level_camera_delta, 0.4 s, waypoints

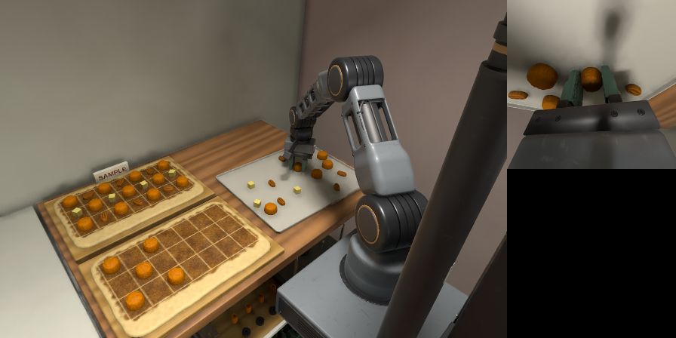R 163 650 992, 1 100 0, -95 1 33, 32. Base. Camera 670, 1 56 83, 100 -1 0

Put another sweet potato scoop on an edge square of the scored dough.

R499485499500500500499 B500500500
